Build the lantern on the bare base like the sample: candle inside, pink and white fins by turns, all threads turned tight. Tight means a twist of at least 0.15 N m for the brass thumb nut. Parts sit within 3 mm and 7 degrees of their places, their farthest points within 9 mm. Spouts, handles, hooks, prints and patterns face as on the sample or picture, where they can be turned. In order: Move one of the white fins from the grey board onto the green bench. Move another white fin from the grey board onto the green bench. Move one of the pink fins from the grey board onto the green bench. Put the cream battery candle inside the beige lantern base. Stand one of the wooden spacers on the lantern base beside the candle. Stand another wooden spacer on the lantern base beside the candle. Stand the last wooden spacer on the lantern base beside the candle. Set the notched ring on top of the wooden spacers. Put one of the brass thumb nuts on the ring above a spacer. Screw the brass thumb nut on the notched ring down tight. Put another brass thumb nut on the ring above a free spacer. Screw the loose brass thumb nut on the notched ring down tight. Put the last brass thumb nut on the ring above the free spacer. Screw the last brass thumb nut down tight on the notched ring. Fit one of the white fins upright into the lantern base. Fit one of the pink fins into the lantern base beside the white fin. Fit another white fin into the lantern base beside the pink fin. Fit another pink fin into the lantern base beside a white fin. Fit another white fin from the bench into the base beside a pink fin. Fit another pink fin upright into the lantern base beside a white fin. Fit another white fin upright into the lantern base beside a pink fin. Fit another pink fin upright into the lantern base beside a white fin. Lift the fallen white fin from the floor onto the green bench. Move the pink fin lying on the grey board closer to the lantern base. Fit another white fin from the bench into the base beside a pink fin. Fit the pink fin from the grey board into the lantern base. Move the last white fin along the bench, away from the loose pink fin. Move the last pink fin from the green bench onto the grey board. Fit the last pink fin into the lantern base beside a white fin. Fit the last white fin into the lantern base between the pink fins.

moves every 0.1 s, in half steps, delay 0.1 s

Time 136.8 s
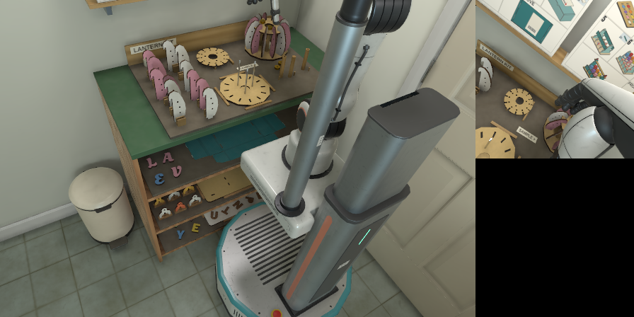C549 R529635546500600500450500587136t521485675i530648677m506649678r482650673l460647646e573572419

hold
B496503500
B486512501
R501498496 B474522501
B464530501
B461532502
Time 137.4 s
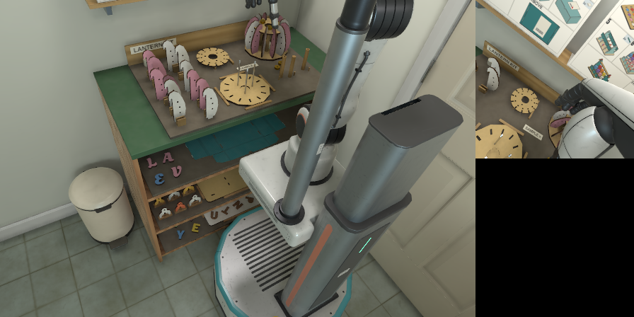C549 R527635534500600499450500586136t521485675i530648677m506649678r482650673l460647646e570572407

B465529502
B474522501
B487511500
hold
hold
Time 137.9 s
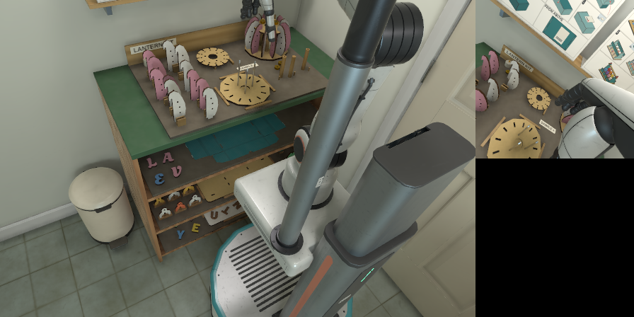C549 R523635518500600501450500586136t521484675i530648677m506649678r482650673l460647646e568572392

hold
hold
hold
hold
hold
R500496500
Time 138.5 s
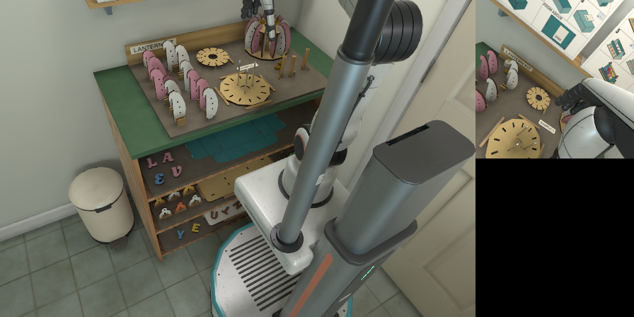C549 R523635519500600500450500586136t521484675i530648677m506649678r482650673l460647646e568572392

R500486500e500486500
R502470499e500468500
R502456499e500456500
R501452498e500456500
R500458500e500458500
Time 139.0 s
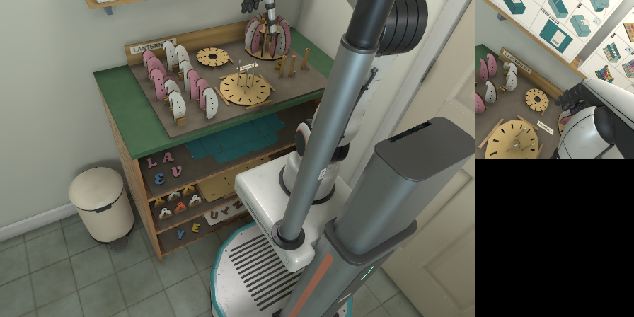C549 R523628519500600500450500586136t521484675i530648677m506649678r482650673l460647646e568564392

R500472500e500468500
hold
hold
hold
hold
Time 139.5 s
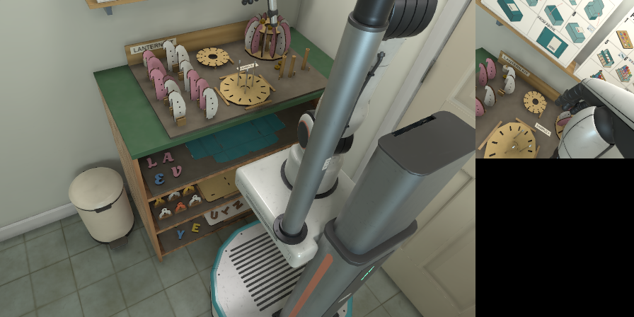C549 R523623519500600500450500586136t521484675i530648677m506649678r482650673l460647646e568560392

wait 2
Ri501500500r500495501
Ri502500500m501500500r500467498l502482507
Ri503500500m502500500r502419471l506440504
Rm503500500r503416436l510412472
Ri502500500r503446427l508430436
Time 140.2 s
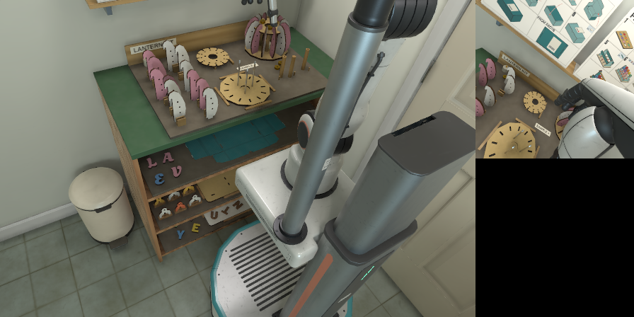C549 R523623519500600500450500586136t521484675i532648677m507649678r484589660l464606654e568560392

Rr502486450l503468439
Rr501499481l501497468
Rr500501495l500503491
R502502501t500504501i500493501m500496500r500500498l501501495
R501510504t500509501i500488501m500491500
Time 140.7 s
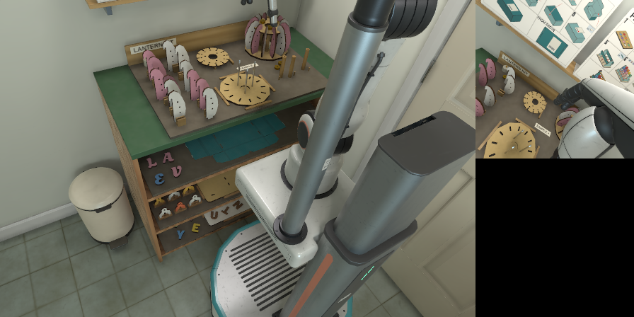C549 R523623519500600500450500586136t521484675i534648677m509649678r486557595l470555588e568560392

R499524510t500511501i500486500m500488500
R497544518t500513500i500489500m500488500
R495564526500498500500t500512500i500489500m500488500
R493580533t500513500i500487500m500488500
R492588537502498501500t500514500i500488500m500488500
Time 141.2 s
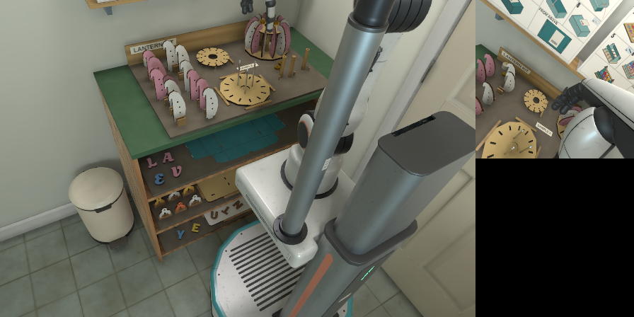C549 R522634524500600499449501586106t522502676i534628678m509631678r486557594l470555585e566559400

R493582533502498501500t500513500i500488500m500488500
R495564526t500511500i500488500m500488500
R498544516t500510500i500488500m500488500
R500524508t500510500i500488500m500488500
Rt500509500i500488500m500488500
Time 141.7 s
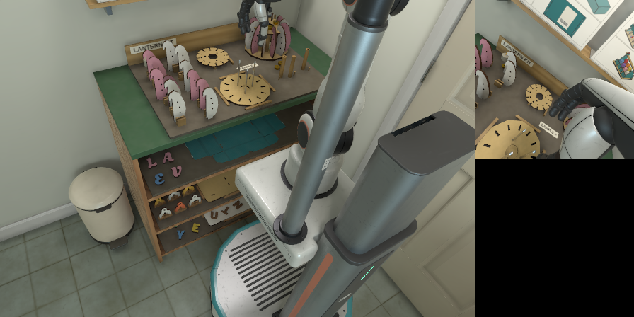C549 R521652531500600499448501585069t522520677i534608678m509613678r486557594l470555585e564558409

R500500500t500509500i500488500m500488500
Rt500509500i500488500m500488500
Rt500510500i500488500m500488500
Rt500510500i500489500m500488500
Rt500510500i500494500m500489500
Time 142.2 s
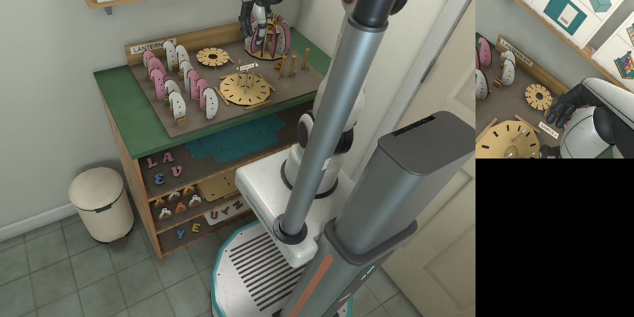C549 R520653531500600500448500585035t522535677i534589678m509594678r486557594l470555585e564558409

Rt500511500i500497500m500495500
Rt499500500i500498500
Rt500507498i499495498m500496498r500500498l500500498
Rt500501500i500499500m500498500r500501500l500501500
R493502502t500504500i500501500r500500501l501500500
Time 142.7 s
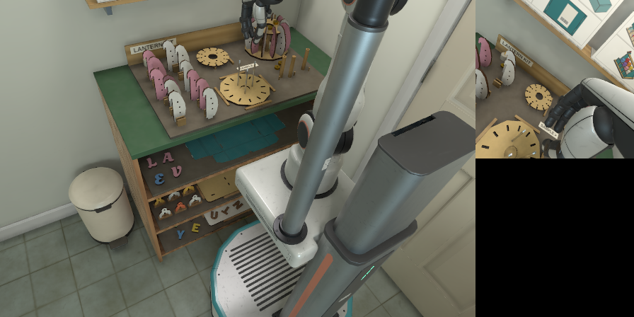C549 R520653531500600500448500585017t521545676i533582677m509584677r486557593l470555584e564558409

R482506506500498500500t500502501r500500501l500500501
R457514515t500507498i500497499m500496498r500500499l500500499
R432522523t499500500i500501500m501500500r500500499l501500500
R414530529t499500500m500501500r499500500l501500500
R402534534t500498501i500502501m500502501r500500501
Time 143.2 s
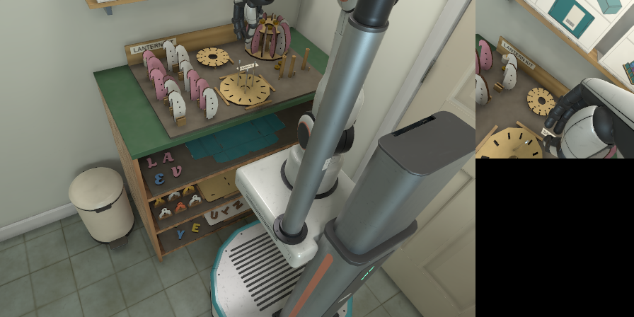C549 R509657535501600500447501585012t521549676i533583678m509583677r486557593l470556584e561559419

R395536536499498502500
R393534536
R393534536
R393534536
R400532533503498503500
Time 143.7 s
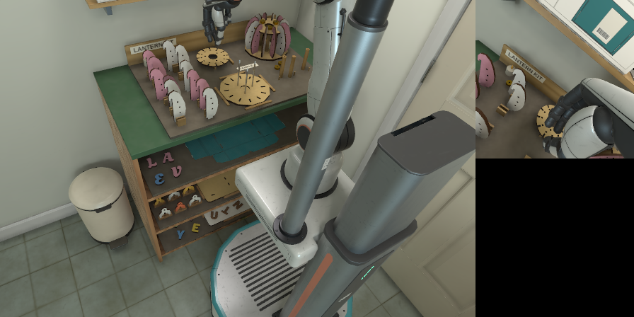C549 R481666545501600498446502584014t521548676i533584678m509584678r486557594l470555585e548566438

R409530530
R432522521
R457512513
R481502507
hold
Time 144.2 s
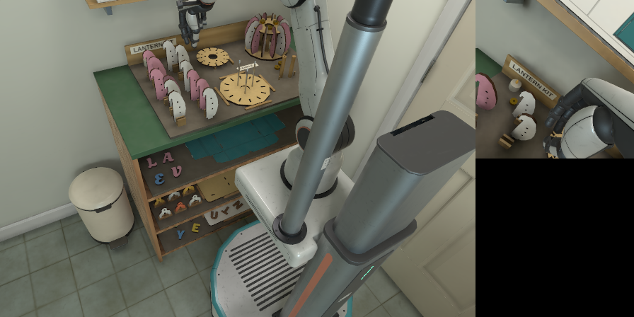C549 R462673551501600499446502584014t521548676i533584678m509584678r486557594l470555585e539572446

hold
R502498499
hold
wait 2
R502496499
hold
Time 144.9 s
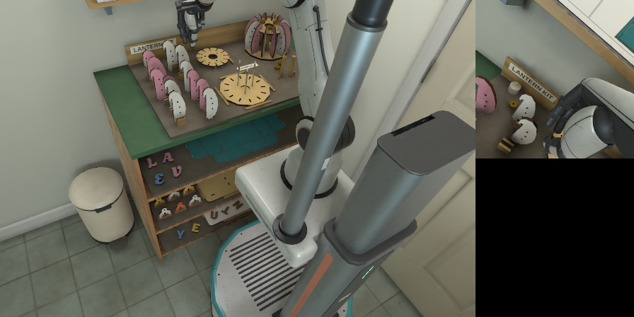C549 R462673552500600500446500584014t521548676i533584678m509584678r486557594l470555585e539572446

hold
hold
R495500495
R488502491499502502500
R479504484
R476504481
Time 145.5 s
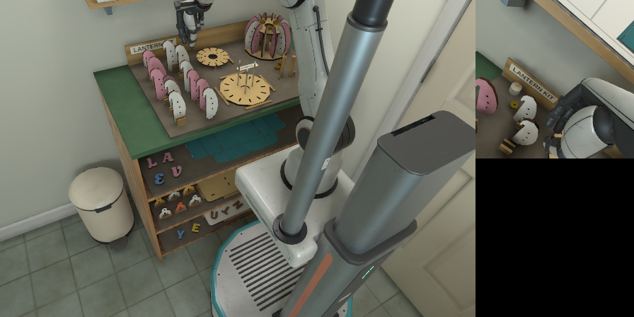C549 R460673550499600499446500584014t521548676i533584678m509584678r486557594l470555585e538572446

R472504480
R473504478
R478502482
R485500486
R494500492
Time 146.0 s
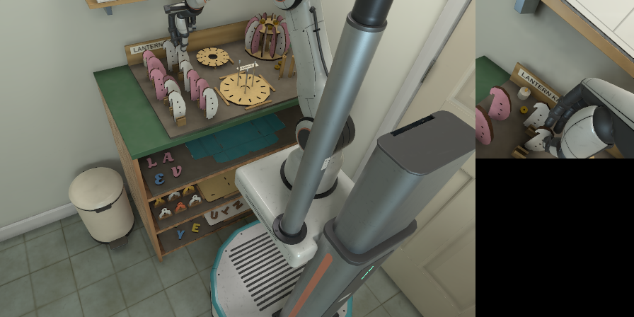C549 R453675545500600499446500584014t521548676i533584678m509584678r486557594l470555585e535573445

hold
hold
Rt500502500i500496500m500497500
Rt500505500i500494500m500495500
Ri500494499
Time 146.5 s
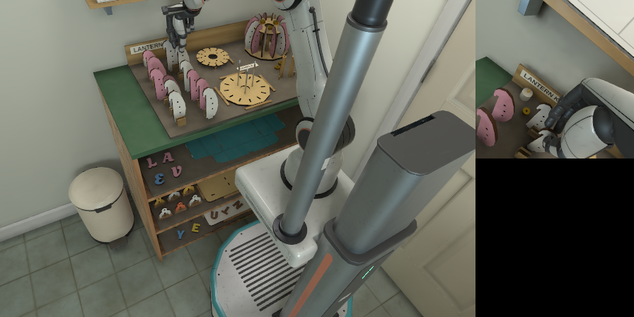C549 R452675545499600499446500584010t521550676i534581679m509582678r486557594l470555585e535573445

Rt500504500i500493499m500495500
Rt500504500i500494500m500495500
Rt500499500i500500501m500495500
Rt501507498i499499499m500498499r500500499l500500499
Rt501514495i498496497m500496497r500500496l500500497
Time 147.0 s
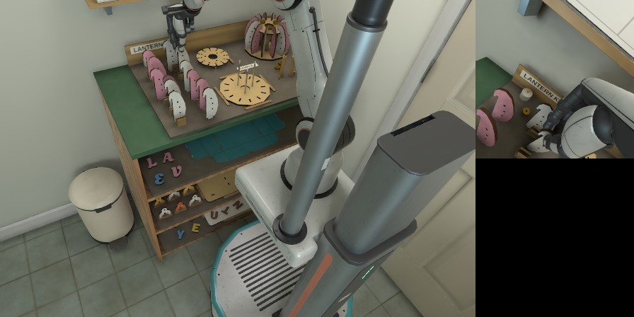C549 R452675545499600499446500584003t522552677i534577679m509576678r486557594l470555584e535573445

R500498500t502520493i498492496m499495496l501500496
R500492500i498491496m499493496r500500496l501501496
R504486499i498490496m499492496r500500496l501501496
R513486506r500500496
R524490512r500501496l501501497
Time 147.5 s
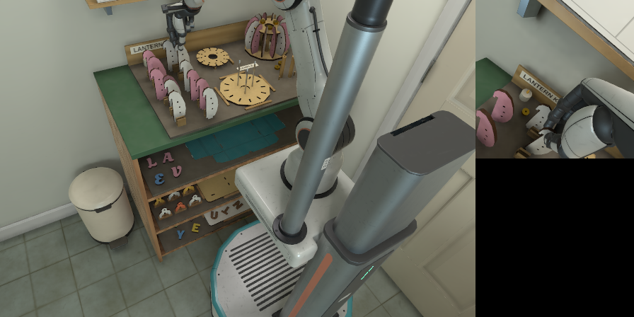C549 R453673545499600499446500584001t522555676i533577678m508577678r486557587l470556578e536572444

R537496524r500501496l500501497
R548498531
R543498526t501517495r499501496l500501497
R531496516
R516496508r499501497l500501497
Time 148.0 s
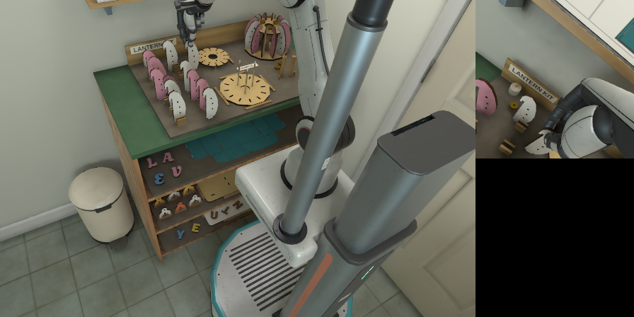C549 R462673552499600499446500584001t521555676i533577678m508577678r486558582l470558574e539572446

R506496502
Rr500502498l500501499
hold
hold
R503490490
R503480480
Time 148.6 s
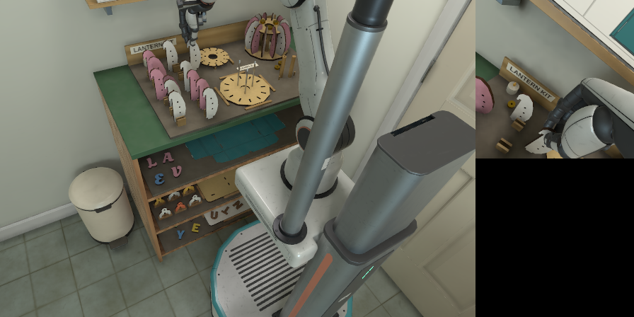C549 R463672552499600499446500584001t521555676i533577678m508577678r486560580l469559572e539572446

R502464461
R496448445
R479438432
R463434428501500498500
R447436426501498498500
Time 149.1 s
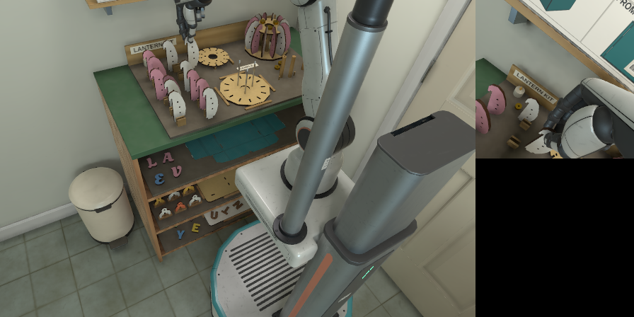C549 R460661539499600500446499584001t521555676i533577678m508577678r486560580l469559572e543566434

R438442430500496500500
R430454430500494500500
R424464426500492500500
R418476428500490500500
R419488433500490500500
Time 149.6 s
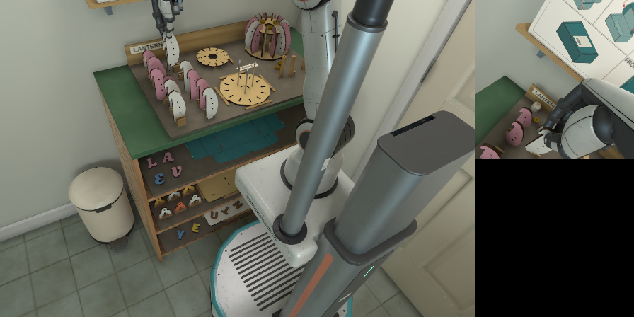C549 R441648520500600502443498582001t521555676i533577678m508577678r486560580l469559572e541564427

R428506429500494500500
R438522421499496502500
R442540422501494502500
R440550428501494502500
R442558429
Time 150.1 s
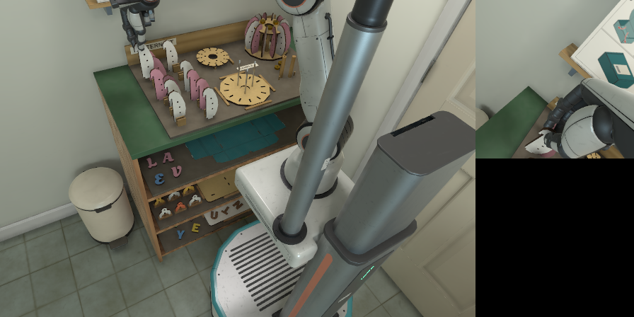C549 R422654500500600503438497578001t521555676i533577678m508577678r486560580l469559572e533566425

R452562433
R466564448
R480562466501498502500
R494548484
R501530496
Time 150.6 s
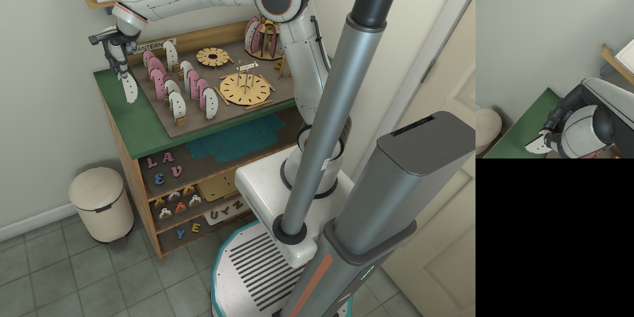C549 R412671487499600504437497577001t521555676i533577678m508577678r486560580l469559572e526569424

R504512501
hold
hold
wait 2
R502498499
R502502499
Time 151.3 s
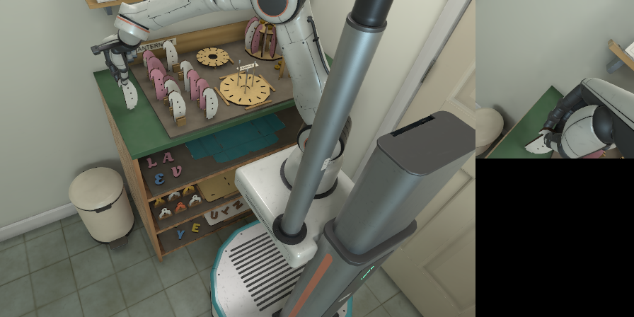C549 R412674487499600504437496577001t521555676i533577678m508577678r486560580l469559572e525570424

R502506499
R502508501
R502508501
R502508499
R502508499
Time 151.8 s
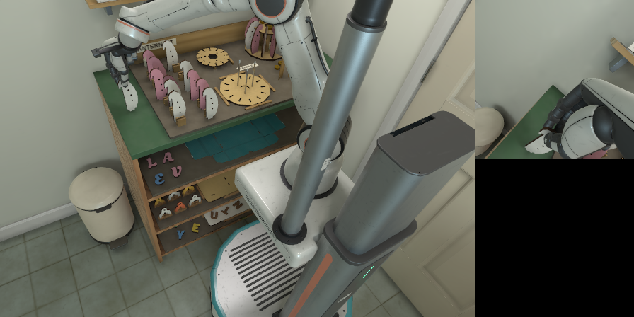C549 R412677487499600503437496577001t521555676i533577678m508577678r486560580l469559572e524570425

R502506499
R504506499
R504508499
R502498499
hold
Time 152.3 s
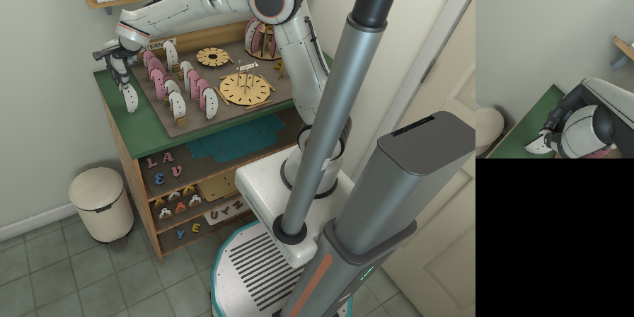C549 R412678486499600504437496577001t521555676i533577678m508577678r486560580l469559572e524571425

hold
R504498501
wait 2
Rt501514495i499492497m500493497r500501500
Rt500506498i499497499m500497499
Rt500499500i500501500m500501500r500499500
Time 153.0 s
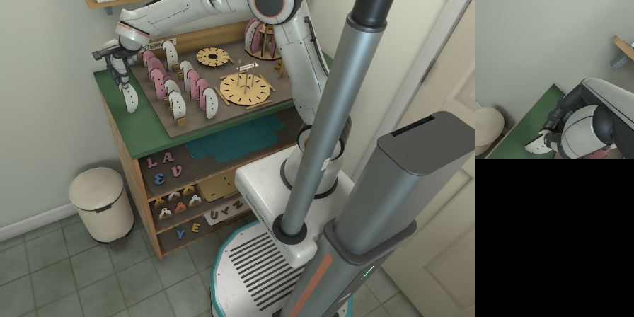C549 R412678487499600504437496577001t521555676i534577678m509577678r486560580l469559572e524571425

Rt500499500r500499500
Rt500498500i500502500m500502500
Rt500498500i500502500m500502500
Rt500496500i500505500m500505500
Rt500495500i500506500m500506500r500497504l500500504
Rr500498509l501497507
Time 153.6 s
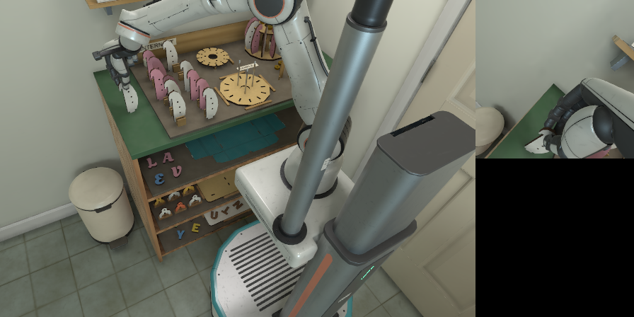C549 R412678487499600504437496577012t521549676i533583678m509583678r486559581l469559573e524571425

Rr500499507l500498505
Rr500500504l501497507
Rr500500503l501499505
Rl501498504
Rr500500503l500500502
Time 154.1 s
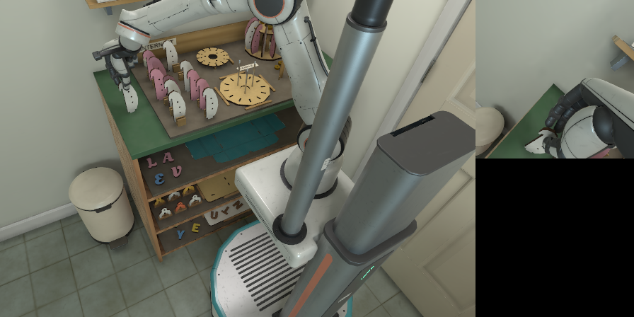C549 R412678487499600504437496577017t521547676i533585678m509586678r486557590l470555583e524571425

Rr500500503l500500502
hold
Rr499500503
hold
hold
R502490499
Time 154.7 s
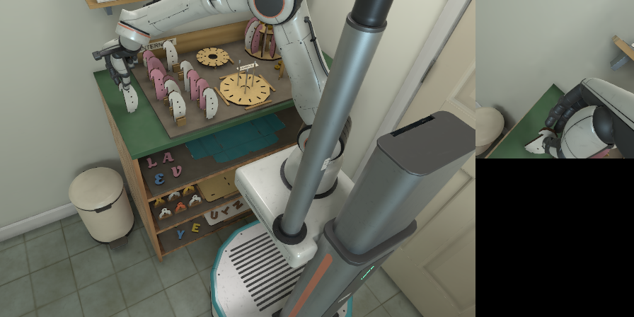C549 R412678487499600504437496577017t521547676i533585678m509586678r486557594l469556585e524571425

R502480499
R502464499
R505452503t500501500i500499500m500499500
R520452520495502505500t501504499i500498500m500498499r500500499l501500499
R537460541492504508500t500501500i500499500m500499500r501500500l501500500
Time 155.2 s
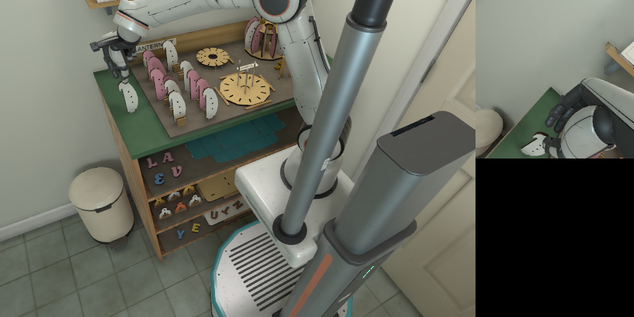C549 R413669488497600502437496578015t521548676i533584678m509585678r486557594l469556585e528568424

R555470564489504511500t501505499i500498499m500497499r500500499l501500499
R564478577489504511500t500499500i500501500m500500501r500500501l501500500
R570486587489504511500i500501500l500499500
R572492587489504511500t500498501l500500501
R572498587491506512500t500499501
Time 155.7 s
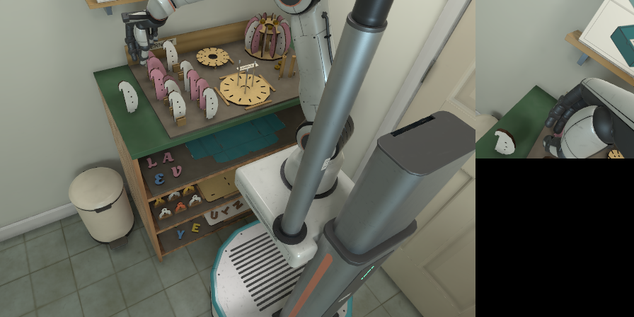C549 R428664508487599492440499580014t521549676i533584678m509584678r486557594l470555585e537566429

R570502587491506512500
R568510586491504512500l500500499
R566516588491504510500r500500499
R564520587491504510500
R559520588491504512500
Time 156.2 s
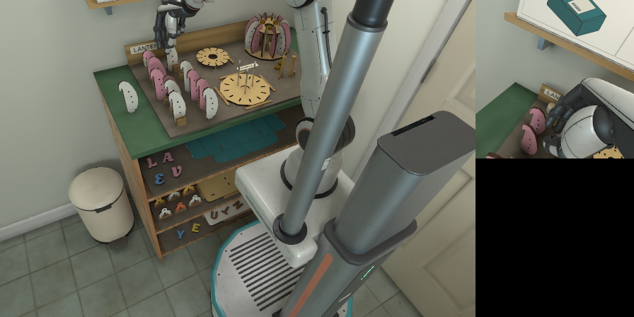C549 R445668532477596483443501582014t521549677i533584678m509584678r486557594l469555584e540569441

R550522592491502512500
R539522593493500513500
R518518588493500511500
R503512575494498509500
R492508552497498505500
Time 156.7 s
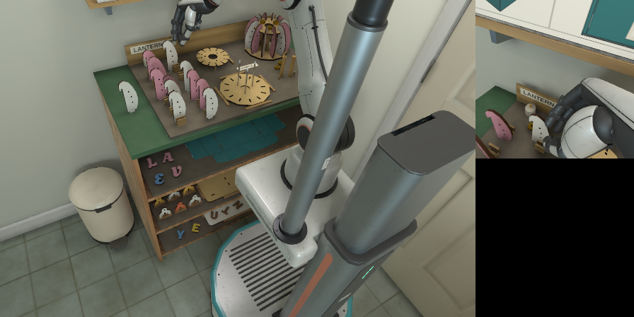C549 R452673556468591474443503582014t521549677i533584678m509584678r486557594l469555584e539581460

R492504529499500504500
R495500511
R499498502501500502500
hold
hold
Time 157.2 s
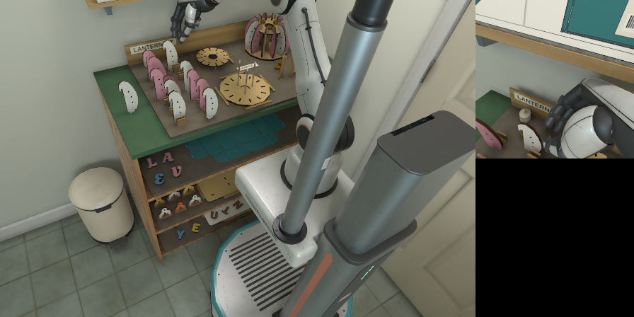C549 R451674560466590473442502581014t521549677i533584678m509584678r486557594l469555584e538585464

hold
hold
R499498498
R499496498
hold
hold
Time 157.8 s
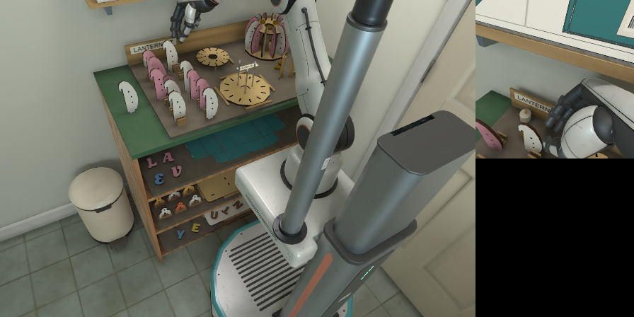C549 R450673560466590474442502581014t521549677i533584678m509584678r486557594l469555584e538585464

hold
R496500493
R489500487
R480502480
R475502479
R471504476
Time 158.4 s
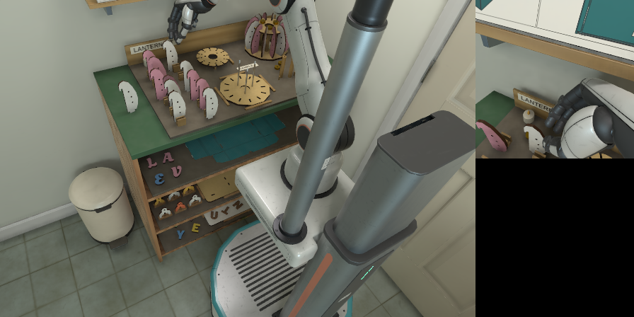C549 R446674556466590474442502581014t521549677i533584678m509584678r486557594l469555584e537584462

R475502479502500501500
R480502482
R485500486
R492500492
hold
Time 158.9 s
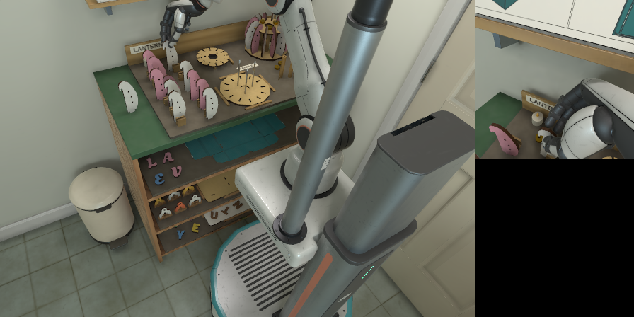C549 R441675552466590474442501581014t521549677i533584678m509584678r486557594l469555584e535583460

hold
Rt500503500i500498501m500496500
Rt500506500i500496501m500494500
Ri500495500m500494499
Rt500505499i500493499m500494499
Rt500505500i500493500m500494500
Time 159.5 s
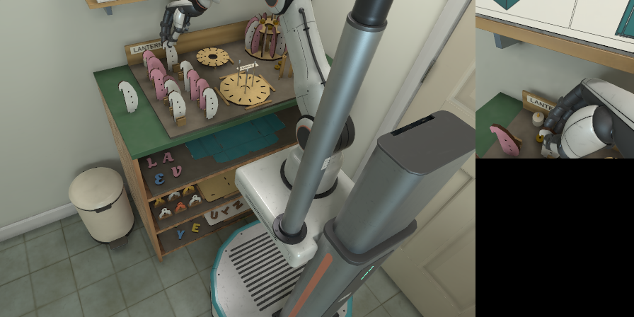C549 R441675552466590474442501581005t521554677i533580678m509579678r486557594l469555584e535583460

Rt500501500i500499500m500499500
Rt501509497i499498498m500498498r500501498l501500499
Rt502517494i498495497m500495496r500500496l501501496
Rt502520492i498492496m499492495r500500496
R502492499t502517494r500500496l501501496
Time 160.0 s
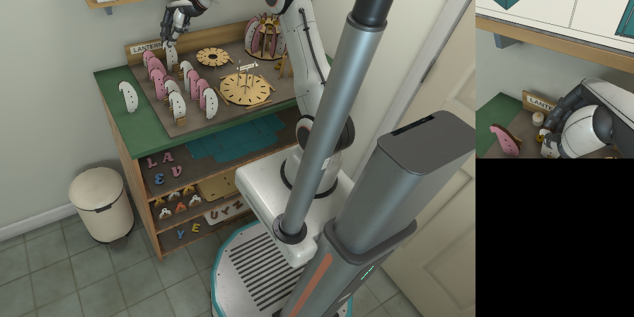C549 R441675552466590474442501581001t522556676i533579678m509578678r486557591l470556582e535583460

R502488499t502517494i498490497m499490496r500500496l501501497
R502484499t502517494r500501496l501501497
R502486499r500501496l500501497
Ri499491497r500501496l500501497
hold
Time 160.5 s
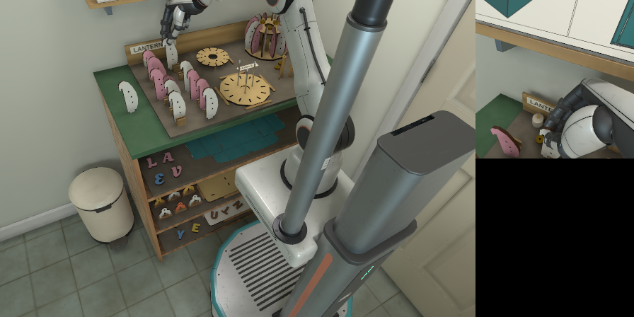C549 R441673552466590474442501581001t521556676i533578678m509577678r486558585l470558577e535582460

Rt502518494m499491495r499501496l500501497
hold
hold
Ri498492497r500502498l500501498
hold
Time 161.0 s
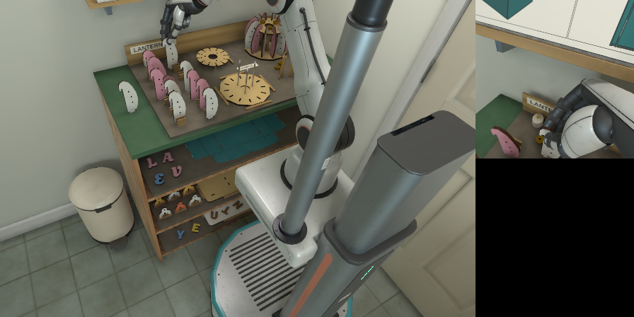C549 R441673552466590474442501581001t521555676i534578678m509577678r486560579l469560572e535583460

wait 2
R505498503
R511498511
R525498523
R541498532
R559496534
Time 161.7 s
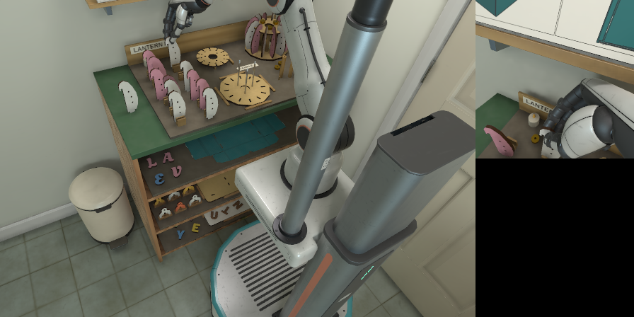C549 R445673557466590474442501581001t521555676i534578678m509577678r486560579l469560572e537584462

R568496531
R574496516
R574494495
R571484467
R561474444
